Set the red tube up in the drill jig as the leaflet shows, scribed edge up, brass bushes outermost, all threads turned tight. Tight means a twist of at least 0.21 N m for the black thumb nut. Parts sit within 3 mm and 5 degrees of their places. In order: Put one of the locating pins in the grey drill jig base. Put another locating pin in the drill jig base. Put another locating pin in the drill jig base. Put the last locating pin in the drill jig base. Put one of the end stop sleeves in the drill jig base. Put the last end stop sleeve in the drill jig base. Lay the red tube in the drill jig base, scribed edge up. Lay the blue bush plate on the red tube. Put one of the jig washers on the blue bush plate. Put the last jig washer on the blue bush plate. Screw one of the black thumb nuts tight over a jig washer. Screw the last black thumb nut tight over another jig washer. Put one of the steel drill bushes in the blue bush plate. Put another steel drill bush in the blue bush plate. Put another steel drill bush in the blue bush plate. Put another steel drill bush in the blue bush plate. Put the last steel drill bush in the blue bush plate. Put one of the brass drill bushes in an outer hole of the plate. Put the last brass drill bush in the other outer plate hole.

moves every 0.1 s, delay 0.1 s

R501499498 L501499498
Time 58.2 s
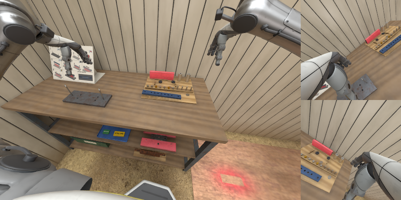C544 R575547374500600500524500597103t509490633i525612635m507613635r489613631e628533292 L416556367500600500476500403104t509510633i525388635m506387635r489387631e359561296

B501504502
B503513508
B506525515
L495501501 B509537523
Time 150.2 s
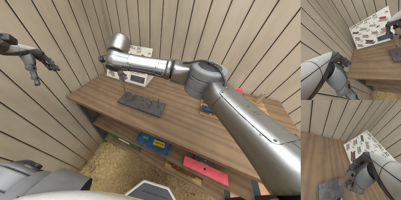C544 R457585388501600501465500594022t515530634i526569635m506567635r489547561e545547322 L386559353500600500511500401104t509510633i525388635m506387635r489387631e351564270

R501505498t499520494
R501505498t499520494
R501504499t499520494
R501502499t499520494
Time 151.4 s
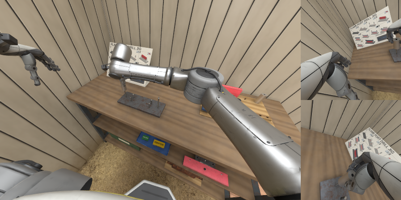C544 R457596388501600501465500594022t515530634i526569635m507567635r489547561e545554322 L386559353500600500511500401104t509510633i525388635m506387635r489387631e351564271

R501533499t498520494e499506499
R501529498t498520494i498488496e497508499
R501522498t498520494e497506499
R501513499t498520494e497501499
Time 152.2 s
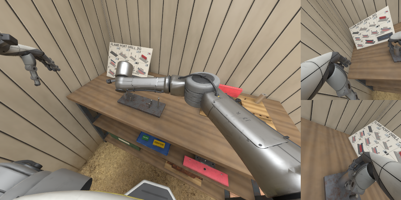C544 R457611388501600501465500594022t515530634i526569635m507567635r489547561e545556322 L386559353500600500511500401104t509510633i525388635m506387635r489387631e351564271

Rt499511497i499494498m500495498
R501499498500501500500t500501500i500499500m500499500
R501499498500502500500t500499500i500501500m500501500
hold
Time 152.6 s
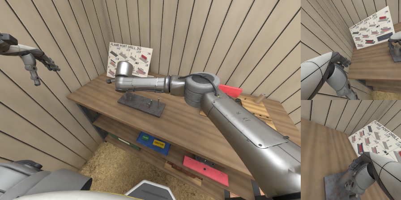C544 R457611388501600501467500594025t515528634i526570636m507568636r489547561e545556322 L386559353500600500511500401104t509510633i525388635m506387635r489387631e351564271

Rt500500499i500501500m500501500
Rt500499500i500501500m500501500
R501498499t499496500i500504500m500505500
R501496499t499492500i500508500m500511500r500498505
R501493499t498491500i499510500m500513500r500497507
R501489498t499492500i499509500m500510500r500497507
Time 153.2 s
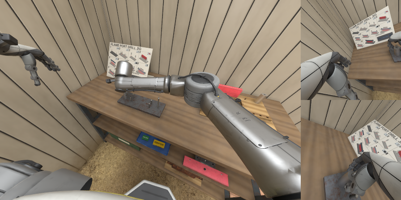C544 R457610389501600500467500594039t514522634i526577636m507577636r489545563e545556322 L386559353500600500511500401104t509510633i525388635m506387635r489387631e351564271

R501484498t499496500r500499505
R501479499t500499500i500503500r500500504
R505476499
R515476498
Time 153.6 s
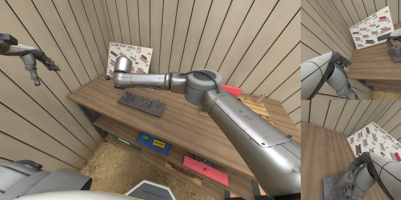C544 R457603389501600501467500594051t513517634i526584636m507584636r489543570e546552322 L386559353500600500511500401104t509510633i525388635m506387635r489387631e351564271

R528480497500501500500
R543487497500502500500e539493503
R553494497500503500500e548497502
R557498496500503500500e551500499
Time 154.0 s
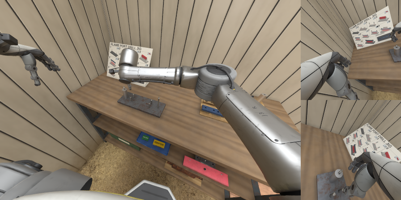C544 R470597388501600501469499595051t513517634i526584636m507584636r489543571e563549323 L386559353500600500511500401104t509510633i525388635m506387635r489387631e351564271

R557500496499504500500e549502497
R557500496499504500500e548502494
R557500496499504500500e547501491
R558500496499505500500
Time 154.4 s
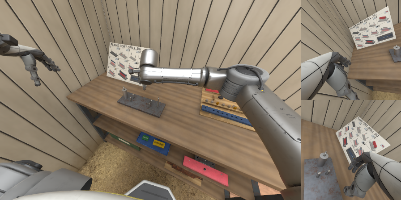C544 R494597387500600502474498597051t513517634i526584636m507584636r489543571e584549320 L386560353500600500511500401104t509510633i525388635m506387635r489387631e350565270

R558500497499505499500
R557500497499505499500
R557500496499505500500
R557500496499506500500e539498481
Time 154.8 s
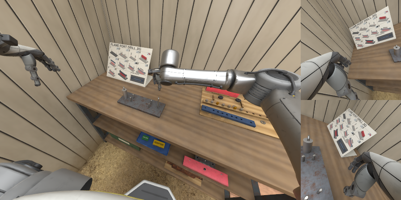C544 R518597386501600501481499598051t513517634i526584636m507584636r489543571e603551313 L386559353500600500511500401104t509510633i525388635m506387635r489387631e350565270

R557500497499506500500e537497480
R556499497499506500500e535498479
R556499496500506500500e533499477
R557499496500506499500e531497476
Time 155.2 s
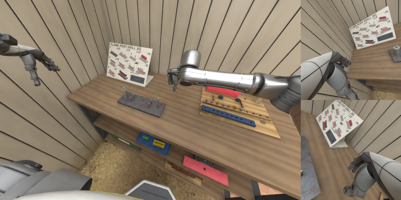C544 R542597385500600501490499599051t513517634i526584636m507584636r489543571e618550303 L386559353500600500511500401104t509510633i525388635m506387635r489387631e350565270

R557500496499506499500
R556500497499506500500
R556499497500506500500
R557500496500506500500
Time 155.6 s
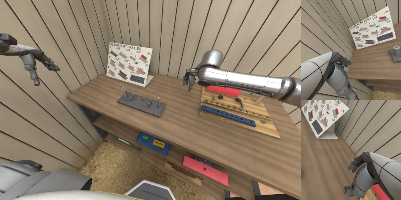C544 R565597384500600500498500600051t513517634i526584636m507584636r489543571e630548292 L386559353500600500511500401104t509510633i525388635m506387635r489387631e350564271

R557499496500506500500e522495474
R556499497500506500500
R556499496500506500500
R556500496500506500500
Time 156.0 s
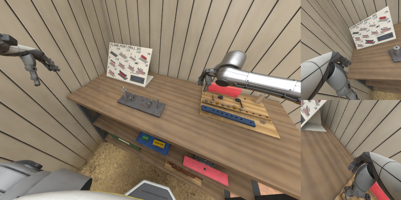C544 R589597383500600500507500600051t513517634i526584636m507584636r489543571e639547281 L386559353500600500511500401104t509510633i525388635m506387635r489387631e350565271

R556500496500506500500
R556500497500506499500e511495481
R556499497500506500500
R556499496500506500500
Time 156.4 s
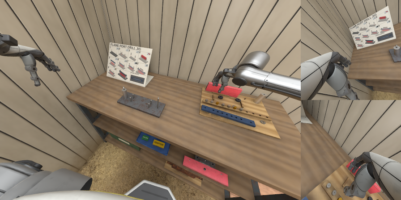C544 R613597382500600500516500599051t513517634i526584636m507584636r489543571e644546272 L386559353500600500511500401104t509510633i525388635m506387635r489387631e350565271

R557500496500506500500
R557499496500505499500
R556499496500505499500
R556499496501505500500e502497496
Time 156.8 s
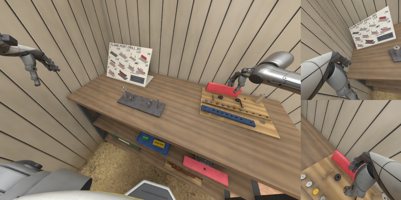C544 R637597380500600499523501597051t513517634i526584636m507584636r489543571e647545267 L386559353500600500511500401104t509510633i525388635m506387635r489387631e350565271

R556499497501504500500
R556499497500504499500
R555499496500504499500
R555500496500504499500
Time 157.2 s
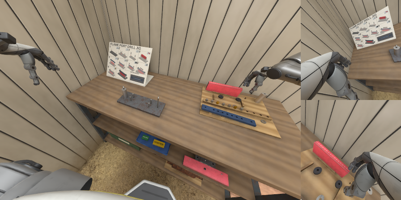C544 R661597379500600499529501596051t513517634i526584636m507584636r489543571e647544267 L386558353500600500511500401104t509510633i525388635m506387635r489387631e350564271

R554501496501503499500
R550504497
R541508497500501499500e490506519
R526513498
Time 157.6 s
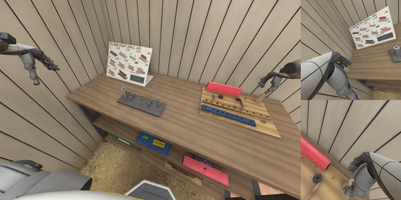C544 R683598378499600500532500595051t513517634i526584636m507584636r489543571e644547272 L386558353500600500511500401104t509510633i525388635m506387635r489387631e350564271

R513512499
R504508499
R500501499
hold
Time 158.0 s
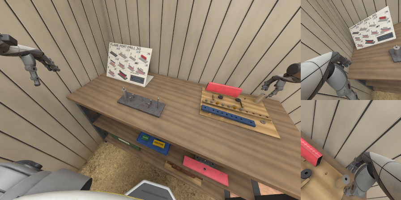C544 R689603378500600499533501594051t513517634i526584636m507584636r489543571e643550274 L386559353500600500511500401104t509510633i525388635m506387635r489387631e350565270

hold
hold
hold
R498499500
hold
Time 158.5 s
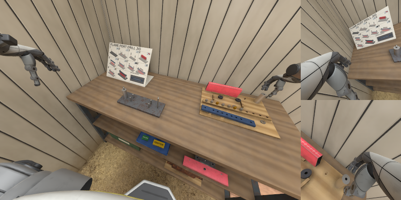C544 R689603378500600499533500594051t513517634i526584636m507584636r489543571e643550274 L386559353500600500511500401104t509510633i525388635m506387635r489387631e350565271

hold
hold
R500506498t501504500i500497500m500496499
R500514498t501505500i500495500m500494499
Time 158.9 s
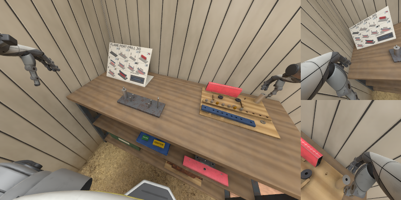C544 R688603378500600499533500594051t513517634i526584636m507584636r489543571e643550275 L386559353500600500511500401104t509510633i525388635m506387635r489387631e350565271

R500517499501500501500t501505500i500495500m500495500
R500515499t501504500i500495500m500496500
R500512498t501503500i500495500m500496500
R499509498t500503500i500495500m500495500
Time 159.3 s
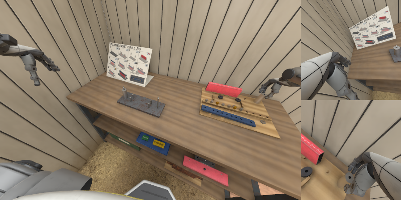C544 R688610378499600500533500594038t514523634i526578636m507578635r489543571e643554275 L386559353500600500511500401104t509510633i525388635m506387635r489387631e350565271

R499507498t500503500i500495500m500495500
R499505499t501503500i500495500m500495500
Rt501504500i500495500m500495500
Ri500494500m500495500
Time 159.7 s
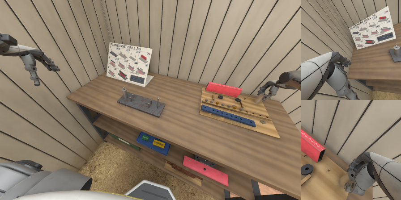C544 R688613378499600500533500594029t515526634i526571636m507571635r489543571e642555275 L386559353500600500511500401104t509510633i525388635m506387635r489387631e350565271

Rt501504500i500494500m500495500
Ri500498499m500498499
Rt501513497i499495498m500496498r500500498
Rt502521494i498492497m499492496r500500497
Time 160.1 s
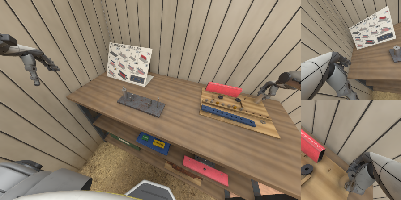C544 R688613378500600500533500594025t515527634i526569636m507569635r489543571e643555275 L386559353500600500511500401104t509510633i525388635m506387635r489387631e350565271

Rt502521494i498490497m499491496r500500497
Rt502521494i498488497m500489496r500500497
Rt502521494r500500497
Rt502521494m500490496r500500497
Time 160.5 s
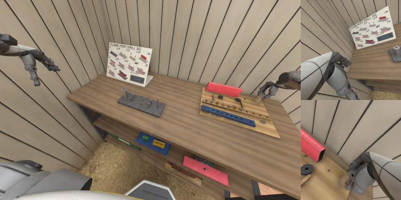C544 R688613378500600500533500594023t515529634i525569636m507568635r489543567e643555275 L386559353500600500511500401104t509510633i525388635m506387635r489387631e350565271

R500494499t502521494r500500497
R499489499t502521494r500501497
R499483498t502521494r500501497
R498479498t502521494
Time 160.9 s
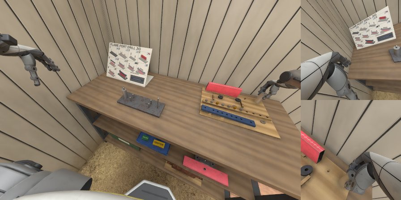C544 R688611378500600500533500594023t515529634i526568636m507568635r489544563e643553274 L386559353500600500511500401104t509510633i525388635m506387635r489387631e349565270

R491473497t502521494r500501498
R481469497500499500500t501521494
R466471496500498500500t501521494r500502499e508482484
R453477495500497500500t501521494e508481480
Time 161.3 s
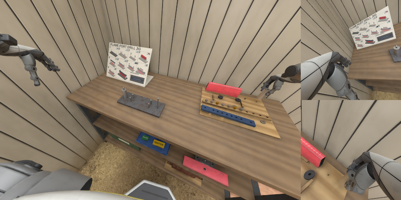C544 R683600378500600500532500595023t515529634i526568636m507568635r489545561e646547269 L386559353500600500511500401104t509510633i525388635m506387635r489387631e349565270

R446482493500496500500t501521494
R443487493500496501500t501521494
R442489494500495501500t501521494
R443490494500495501500t501521494
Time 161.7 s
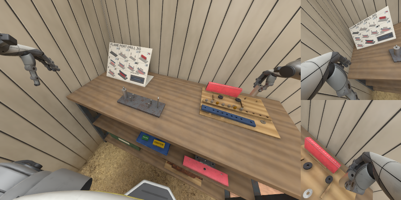C544 R660593376501600501527499596022t515529634i526568636m507568635r489547560e649542261 L386559353500600500511500401104t509510633i525388635m506387635r489387631e350564271

R443490494499495501500t501521494
R442490494499494501500t501521494
R442490494499494501500t501521494m500491497e497493506
R443490494500494501500t501521494
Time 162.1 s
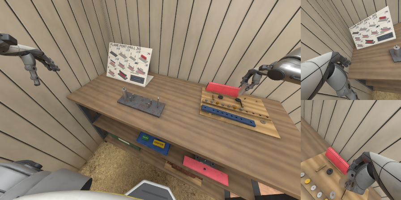C544 R636589373501600501519499598022t515529634i526568636m507568635r489547560e649539260 L386559353500600500511500401104t509510633i525388635m506387635r489387631e350564271

R442490494500494501500t501521494i498488496
R442490494500493501500t501521494
R443490495499493501500t501521494
R443490494499494501500t501521494
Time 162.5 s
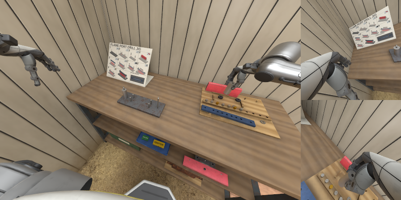C544 R611586371500600501511499599023t515529634i526568636m507568635r489547560e647539265 L386559353500600500511500401104t509510633i525388635m506387635r489387631e350565271

R443489494500494501500t501521494m499491496e489497522
R443490494500493501500t501521494e488494522
R443490494500493500500t501521494
R444490493499494500500t501521494
